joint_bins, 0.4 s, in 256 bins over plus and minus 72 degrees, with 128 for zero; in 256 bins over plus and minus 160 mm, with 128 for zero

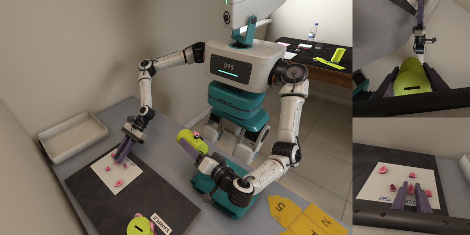R joints 74 44 -100 92 -164 46 85, 675 -225 40, 82 3 -57, 4 -100 0, 22. L joints 42 21 -18 70 -67 97 60, 486 62 194, -25 -96 -14, 65 -27 71, 69. Torso joints 323. Base. Camera 848 382 715, -54 -57 -62, -70 71 -5

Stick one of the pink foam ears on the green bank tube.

135 131 130 136 137 131 120 39 128 128 128 128 128 128 128 129 128 128 128 128
